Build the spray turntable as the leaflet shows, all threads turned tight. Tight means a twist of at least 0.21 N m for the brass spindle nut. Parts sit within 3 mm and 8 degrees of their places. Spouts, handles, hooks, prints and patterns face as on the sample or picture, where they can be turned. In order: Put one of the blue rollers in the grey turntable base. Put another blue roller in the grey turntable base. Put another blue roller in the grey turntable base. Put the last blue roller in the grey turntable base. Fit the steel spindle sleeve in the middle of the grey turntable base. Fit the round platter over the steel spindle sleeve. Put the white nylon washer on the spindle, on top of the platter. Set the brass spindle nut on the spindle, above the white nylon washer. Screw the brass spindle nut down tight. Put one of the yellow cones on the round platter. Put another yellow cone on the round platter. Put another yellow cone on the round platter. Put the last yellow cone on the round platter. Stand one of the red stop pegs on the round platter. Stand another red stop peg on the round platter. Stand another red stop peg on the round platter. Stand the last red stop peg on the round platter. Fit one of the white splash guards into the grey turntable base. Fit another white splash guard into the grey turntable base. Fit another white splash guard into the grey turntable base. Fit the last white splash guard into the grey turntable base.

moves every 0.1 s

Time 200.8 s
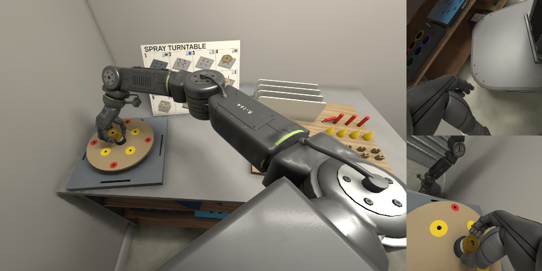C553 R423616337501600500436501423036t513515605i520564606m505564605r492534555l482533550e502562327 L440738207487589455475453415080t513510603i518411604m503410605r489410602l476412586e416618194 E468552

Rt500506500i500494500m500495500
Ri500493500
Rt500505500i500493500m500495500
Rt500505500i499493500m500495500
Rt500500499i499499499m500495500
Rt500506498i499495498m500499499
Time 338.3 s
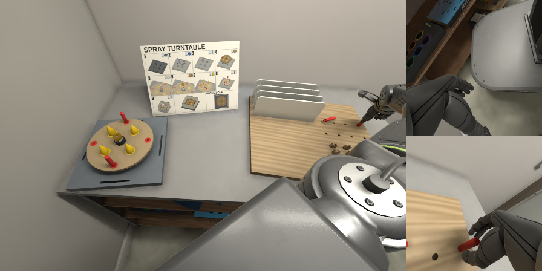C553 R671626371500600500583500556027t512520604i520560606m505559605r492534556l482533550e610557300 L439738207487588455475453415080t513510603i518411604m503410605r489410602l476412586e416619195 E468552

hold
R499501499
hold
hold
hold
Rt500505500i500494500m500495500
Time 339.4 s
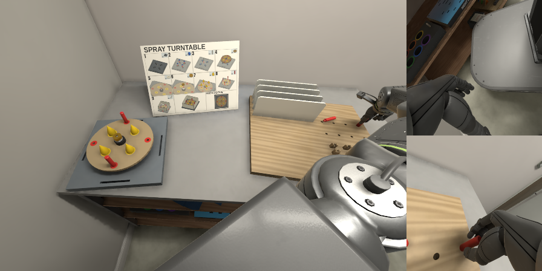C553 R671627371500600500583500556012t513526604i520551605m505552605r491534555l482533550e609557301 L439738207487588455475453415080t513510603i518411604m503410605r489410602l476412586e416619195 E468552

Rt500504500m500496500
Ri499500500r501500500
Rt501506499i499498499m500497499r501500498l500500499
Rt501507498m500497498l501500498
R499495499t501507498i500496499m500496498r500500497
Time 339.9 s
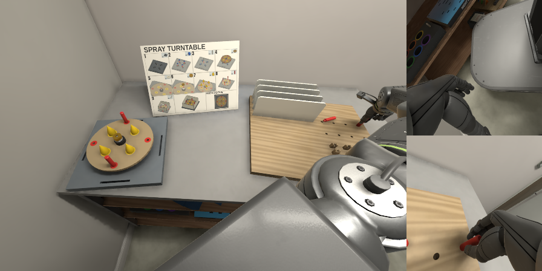C553 R671627371500600500583500556008t513529604i519550605m505549605r492534554l482533549e609557301 L439738207487588455475453415080t513510603i518411604m503410605r489410602l476412586e416619195 E468552

R499489499l501500498
R497479499t500506498r500500498l500500498
R494467498501499500500r500500498l500500498
R493465498r500500498l500500498
R495473499501499499500
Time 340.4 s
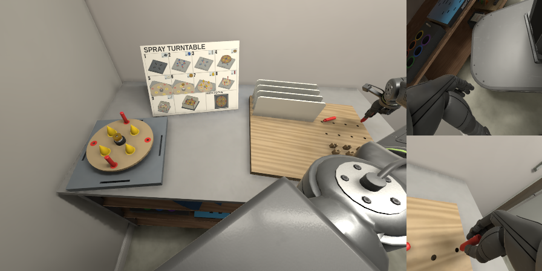C553 R669618371500600500582500557007t513529604i520549605m505549605r492534551l482533546e612554296 L439738207487588455475453415080t513510603i518411604m503410605r489410602l476412586e416619195 E468552

Rr500501498l500501499
hold
hold
hold
R484483499500496500500r499501499l500501499e506497483
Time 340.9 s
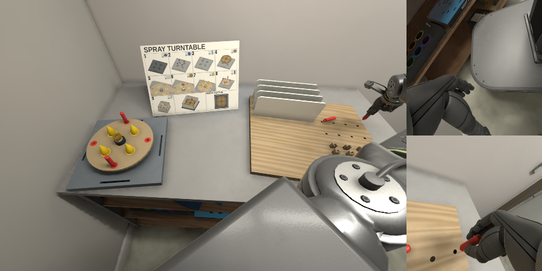C553 R669616371500600501582500557007t513529604i520549605m505549605r492534549l482534545e613553294 L439738207487588455475453415080t513510603i518411604m503410605r489410602l476412586e416619195 E468552

R467466499500492500500
R451457499500488500500
R442457499500486500500
R435463500500484500500
R431470500500483500500
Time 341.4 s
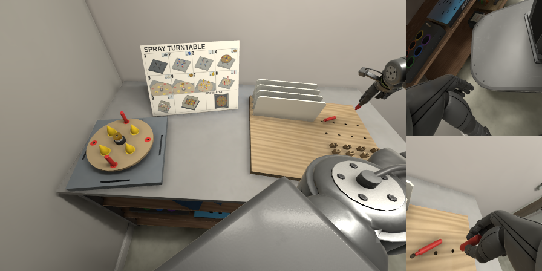C553 R651602371500600500573499569007t513529604i520549605m505549605r491535548l482535544e617548281 L439738207487589455475453415080t513510603i518411604m503410605r489410602l476412586e415619195 E468552

R428477499500482500500
R427481498500482501500
R426484498500482501500e502499488
R425487497500482501500
R425489497500482501500
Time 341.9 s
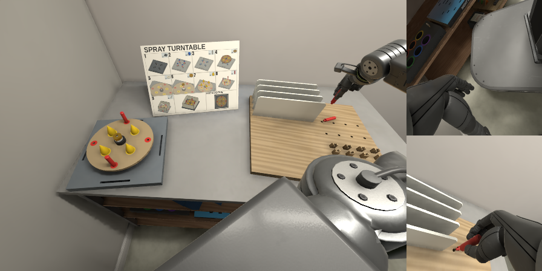C553 R619594370501600501551499586007t513529604i520549605m505549605r491535548l482535544e618546275 L439738207487588455475453415080t513510603i518411604m503410605r489410602l476412586e416619195 E468552

R424491497500482501500
R424493496500481501500
R424494496500481501500
R424496495499481501500
R424497494499482501500e497505519
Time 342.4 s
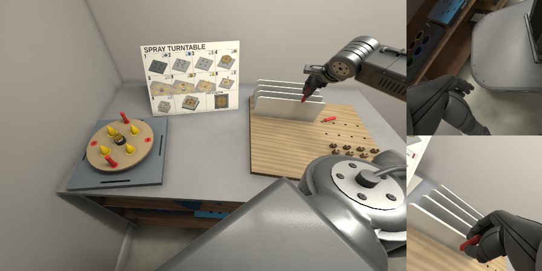C553 R589591369501600501528499596007t513529604i520549605m505549605r491535548l482535544e618545278 L439738207487588455475453415080t513510603i518411604m503410605r489410602l476412586e416619195 E468552

R424498494499481501500
R424498493500481501500
R424499493500481500500t499506498m500497499
R425499493500482500500
R425500492500482501500
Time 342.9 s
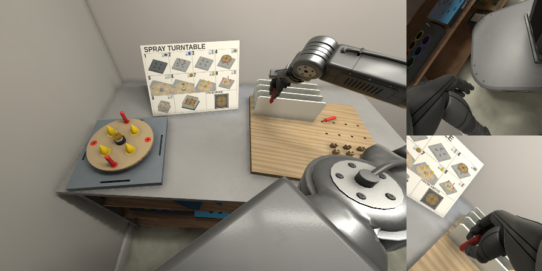C553 R559591366501600501503499600007t512529604i520549605m505549605r491535548l482535544e615547289 L439738207487588455475453415080t513510603i518411604m503410605r489410602l476412586e416619195 E468552

R425500492500482501500
R426501491500482501500
R426501491500482501500
R426502490500482501500
R426502489500482501500
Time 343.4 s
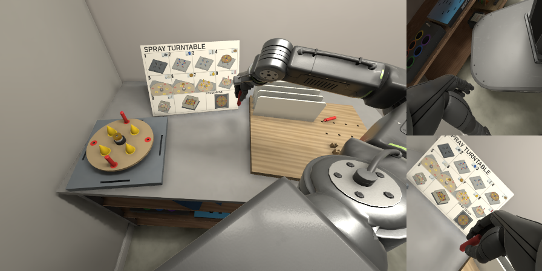C553 R532591363500600501480499598007t512529604i520549605m505549605r491535548l482535544e606551307 L439738207487588455475453415080t513510603i518411604m503410605r489410602l476412586e416619195 E468552

R426502489500481500500
R427502489500481500500e455512546
R427502488500482501500
R427502488500482501500e450507539
R427503487501482501500e447498536
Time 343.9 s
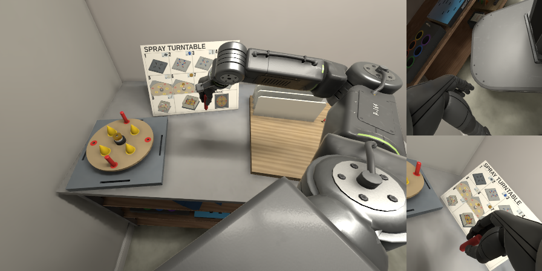C553 R499593358499600500453499588007t512529604i520549605m505549605r491535548l482535544e588557325 L439738207487588455475453415080t513510603i518411604m503410605r489410602l476412586e416619195 E468552

R427503487501482501500e446494532
R428503486501482500500e444488529
R428503486500482500500e442491525
R428504486500482500500e440493521
R428504486500482501500
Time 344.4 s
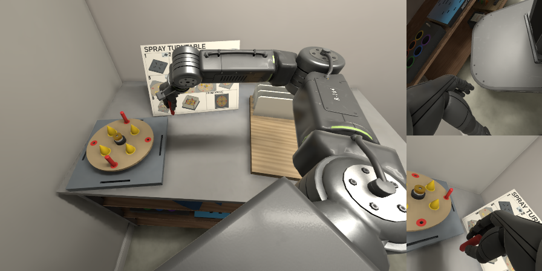C553 R469594352500600500433500574007t512529604i520549605m505549605r491535548l482535544e564554337 L440738207487588455475453415080t513510603i518411604m503410605r489410602l476412586e416619195 E468552

R428504485501482501500
R428505484501482501500t501506499
R428506484500482501500
R428506484500482501500
R429507484500482501500
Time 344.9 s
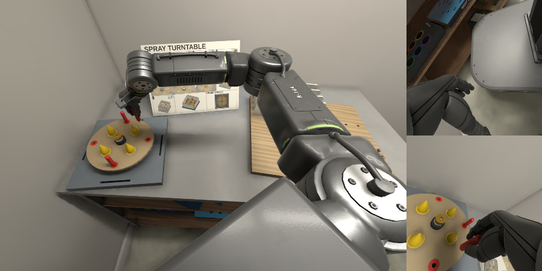C553 R440597346500600500416500554007t512529604i520549605m505549605r491535548l482535544e538555339 L440738207487588455475453415080t513510603i518411604m503410605r489410602l476412586e416618195 E468552

R429508483500482502500
R430509483500483502500
R430510483500483502500
R431513483501483501500
R434515483501483501500
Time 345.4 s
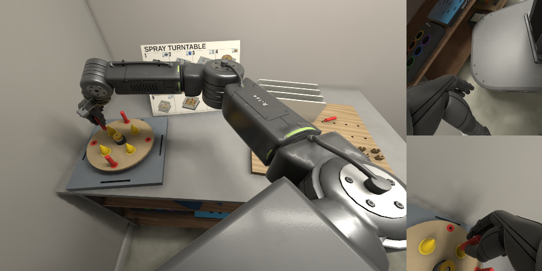C553 R411601338500600500405500532007t512529604i520549605m505549605r491535548l482535544e512559332 L440738207487589455475453415080t513510603i518411604m503410605r489410602l476412586e416618194 E468552

R445519486501486502500
R460521489500490502500
R477515494
R491509498
hold
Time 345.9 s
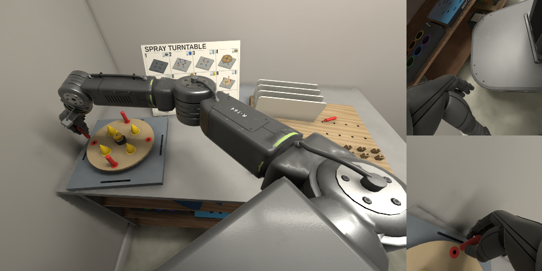C553 R398607334498600500402499521007t512529604i520549605m505549605r491535548l482535544e496563322 L440738207487589455475453415080t513510603i518411604m503410605r489410602l476412586e417618195 E468552

hold
hold
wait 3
R503499500
hold
R503499500
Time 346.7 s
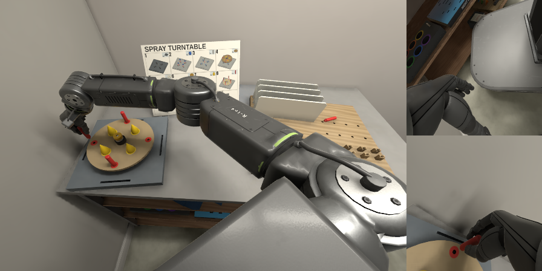C553 R398607335498600500402498521007t512529604i520549605m505549605r491535548l482535544e496563322 L440738207487589455475454415080t513510603i518411604m503410605r489410602l476412586e416618195 E468552

hold
hold
R502507499
R502514498501499500500
R503517498e500506499
R502516499
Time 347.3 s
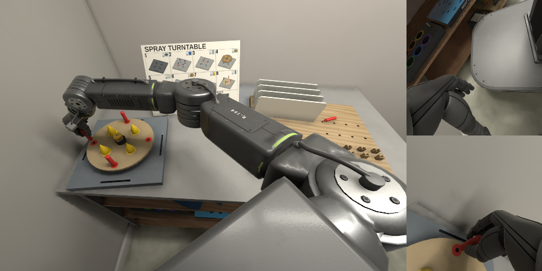C553 R398611334498600500402498520007t512529604i520549605m505549605r491535548l482535544e496565322 L440738207487589455475453415080t513510603i518411604m503410605r489410602l476412586e416618195 E468552

R502512500
R501509500
R501507500
R502507499
R502505499
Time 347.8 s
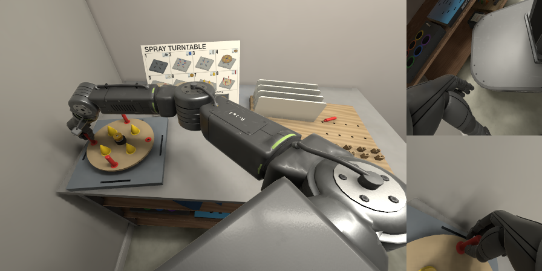C553 R398616335498600501402498520007t512529604i520549605m505549605r491535548l482535544e496566322 L440738207487589455475454415080t513510603i518411604m503410605r489410602l476412586e417619195 E468552

Rt501507498
hold
hold
Rt501505498m500498499
Rt500502500i500499500m500499500
R501498499t500499500i500501500m500501500
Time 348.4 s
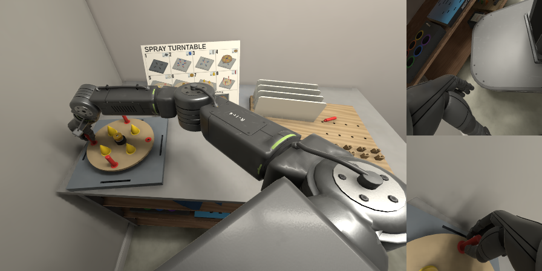C553 R398616335498600501402498520008t513528605i520549605m505550605r491535548l482535544e496567322 L440738207487589455475454415080t513510603i518411604m503410605r489410602l476412586e417619195 E468552

Rt500499500i500501500m500501500
Rt500498500i500502500m500502500
R502496500t500498500i500503500m500503500
R502488500t500495500i500506500m500506500r500500501l500500501
R502478500t500491500i500510500m500510500r500500503l500500502
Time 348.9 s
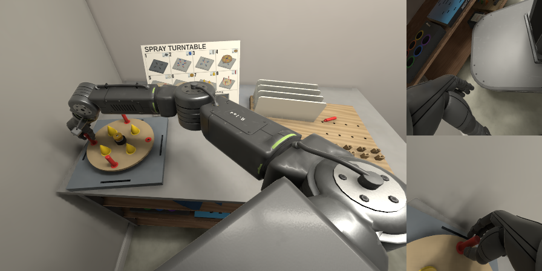C553 R398614334498600501402498520018t512524605i520554605m505555605r491535549l482535544e496566322 L440738207487589455475453415080t513510603i518411604m503410605r489410602l476412586e417619195 E468552

R505471502500501500500t500492500l500498504
R507470503r500500503
R507477503500501500500r500500503l500500502
Rr500500502l501500501
Rr500500502l501500501
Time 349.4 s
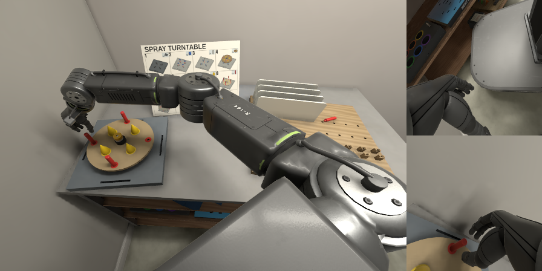C553 R400605336498600501402498521031t512518605i520561605m505562605r491535553l482533548e498562324 L440738207487589455475453415080t513510603i518411604m503410605r489410602l476412586e416619195 E468552

hold
Rl500500501
Rr500499501l500500501
R511497506500502500500
R528492517500505500500e525495517
R544489529500507500500e540492525
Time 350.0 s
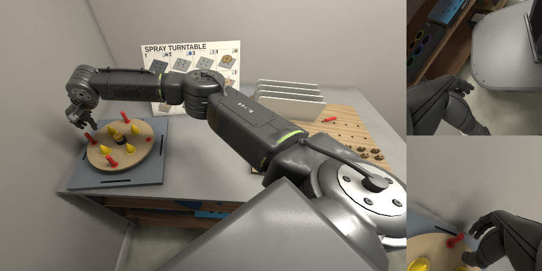C553 R403604338498600501403498523031t512517605i520561605m505562605r491534555l482533550e501561326 L440738207487589455475454415080t513510603i518411604m503410605r489410602l476412586e417619195 E468552

R555488535500509500500
R561489537500510500500
R563490536499511500500
R564491535499511500500
R565492534499511500500
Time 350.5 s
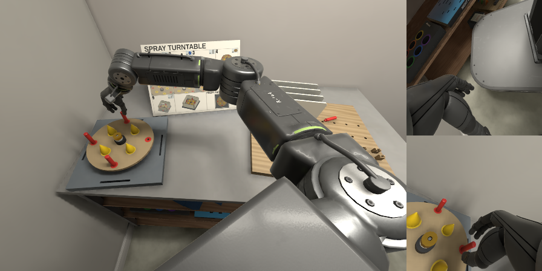C553 R428600354498600501408498538031t512517605i520561605m505562605r491534555l482533550e523559336 L440738207487589455475453415080t513510603i518411604m503410605r489410602l476412586e416618194 E468552

R566493533500510499500e556494510
R566493532500511499500
R567493531500511499500
R567493529500511499500
R568493528500511499500
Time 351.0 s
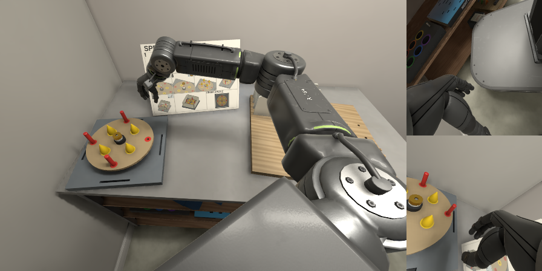C553 R454596367498600501414498552031t512517605i520561605m505562605r491534555l482533550e546557339 L440737207487588455475453415080t513510603i518411604m503410605r489410602l476412586e415618194 E468552

R568494526500511500500e552495493
R569494525499511500500
R569494523499511500500
R569495522500511499500
R569495520500511499500
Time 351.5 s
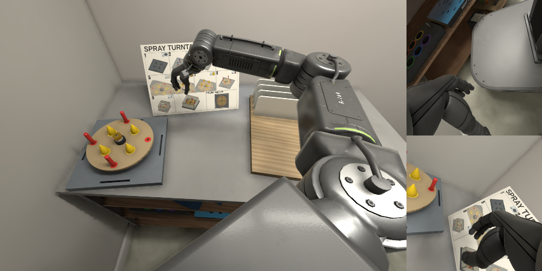C553 R482595378498600501423498564031t512517605i520561605m505562605r491534555l482533550e568556335 L440738207487588455475453415080t513510603i518411604m503410605r489410602l476412586e416618194 E468552

R570495518500511499500
R571495517500511499500
R571495515500511499500
R571494513500511500500
R571494512500511500500
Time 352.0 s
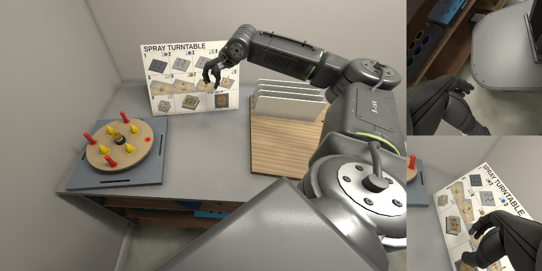C553 R510593385499600501434498575031t512517605i520561605m505562605r491534555l482533550e586555326 L440738207487588455475453415080t513510603i518411604m503410605r489410602l476412586e416618194 E468552

R571495510499511500500
R571495509499512499500
R571495507500512499500
R572495506500511499500
R572495504500511500500
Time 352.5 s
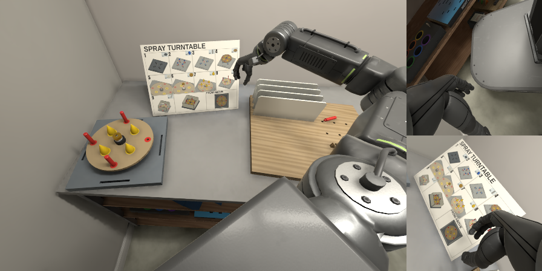C553 R539591390499600501447499585031t512517605i520561605m505562605r491534555l482533550e600553314 L439738207487588455475453415080t513510603i518411604m503410605r489410602l476412586e415618195 E468552

R572495502500511500500
R572494501500511499500
R572494499500511499500
R572495498500511499500
R572495496500511500500e515499474 Le501500500
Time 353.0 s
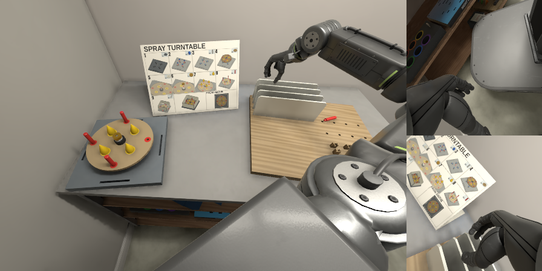C553 R566590391499600501460499591031t512517605i520561605m505562605r491534555l482533550e608551303 L439738207487588455475453415080t513510603i518411604m503410605r489410602l476412586e415618195 E468552

R572495494500511500500
R572496493500511500500
R572499491500511499500
R572501490500511499500
R571503489500511499500
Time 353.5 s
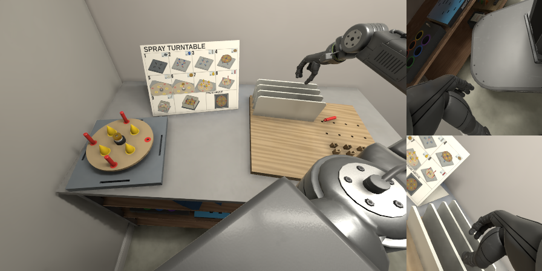C553 R598590389499600501476499597031t512517605i520561605m505562605r491534555l482533550e613551293 L439738207487588455475453415080t513510603i518411604m503410605r489410602l476412586e415618195 E468552

R570506488500510499500
R570510487500510499500
R568515486500510500500
R566521485500510500500
R562529484500510499500e501509498 Le500499500
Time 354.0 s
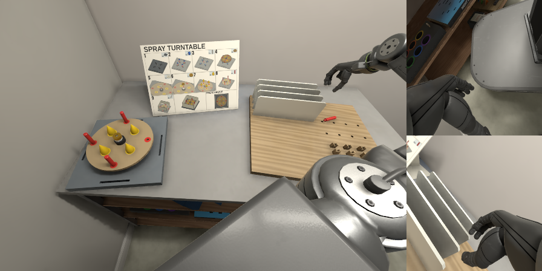C553 R626596384499600500489500599031t512517605i520561605m505562605r491534555l482533550e615551289 L439738207487588455475453415080t513510603i518411604m503410605r489410602l476412586e415618195 E468552

R558537485500509499500
R550546486500507499500
R539555489500506499500
R528555492
R517549494500503499500
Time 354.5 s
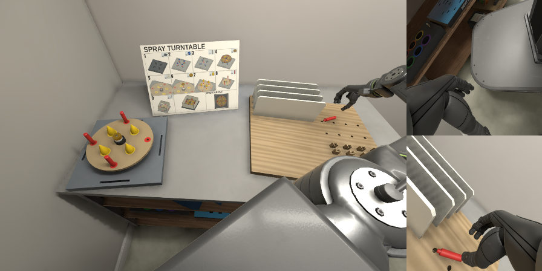C553 R644616380499600500498500600031t512517605i520561605m505562605r491534555l482533550e614556292 L439738207487588455475453415080t513510603i518411604m503410605r489410602l476412586e415618195 E468552

R509535497
R504519498
hold
hold
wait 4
R498499498
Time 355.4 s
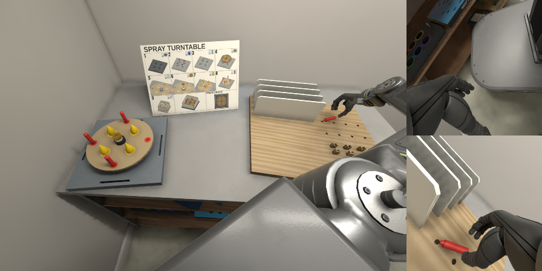C553 R645623380499600500499500600031t512517605i520561605m505562605r491534555l482533550e612559295 L439738207487588455475453415080t513510603i518411604m503410605r489410602l476412586e415619195 E468552

R497499498
hold
hold
hold
R499508499
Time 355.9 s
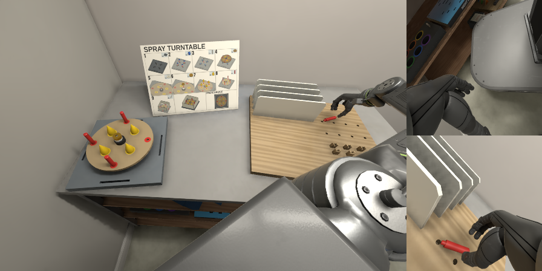C553 R645623380499600500499500600031t512517605i520561605m505562605r491534555l482533550e612559294 L439738207487588455475453415080t513510603i518411604m503410605r489410602l476412586e415618195 E468552

R499518499500499499500
R500523499
R500523499
R500515499
hold
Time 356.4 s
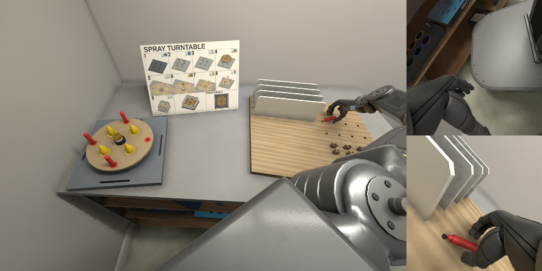C553 R645631380500600500498500600031t512517605i520561605m505562605r491534555l482533550e611562298 L439738207487588455475453415080t513510603i518411604m503410605r489410602l476412586e415618195 E468552

hold
hold
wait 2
Rt500506500i500494500m500494500
Rt500512500i500488500m500488500
Rt500510500i500490500m500490500
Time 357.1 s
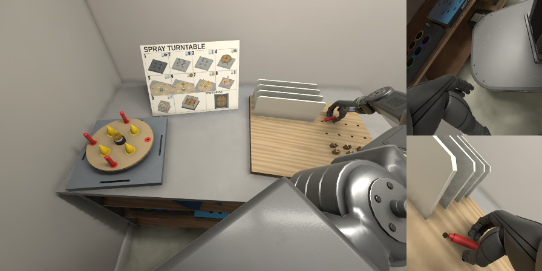C553 R645632380500600500498500600021t512523605i520556606m505556606r491534555l482533550e610562298 L439738207487588455475453415080t513510603i518411604m503410605r489410602l476412586e415619195 E468552

Rt501505499i499497499m500497499
Rt501507498i499497499m500497498r500500497l500500498
Rl501500498
Rt500506498i500496499m500496499
Rr500500498l501500498
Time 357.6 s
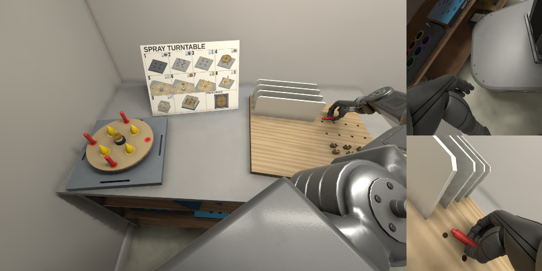C553 R645632380500600500498500600010t513528604i520551605m505552605r491534552l482533548e610562298 L439738207487588455475453415080t513510603i518411604m503410605r489410602l476412586e415618195 E468552

Rr500500498
Ri499497499r500500498l500500498
Rr500500498l500500498
hold
hold
R499496499
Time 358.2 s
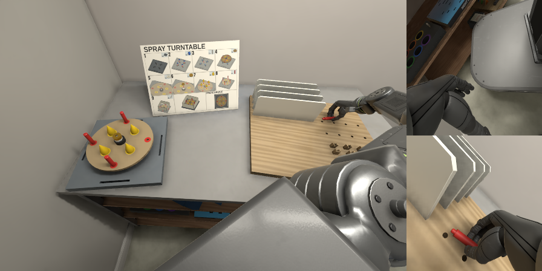C553 R645632380500600500498500600010t513528604i520550605m505552605r492534550l482533545e610562298 L439738207487588455475453415080t513510603i518411604m503410605r489410602l476412586e415618195 E468552

R499492499
R497487497
R495483495
R492482493
R491482492
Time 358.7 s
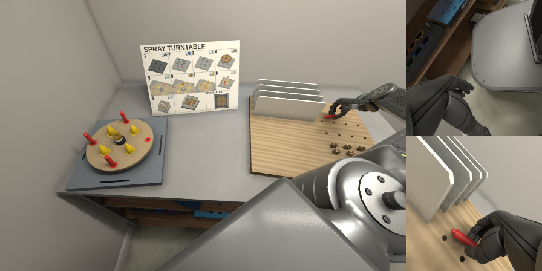C553 R644628379500600500498500600010t513528604i520550605m505552605r492534549l482533545e613560294 L439738207487588455475453415080t513510603i518411604m503410605r489410602l476412586e415619195 E468552

R493486494
Rt499506499r500501499l500501499
hold
hold
hold
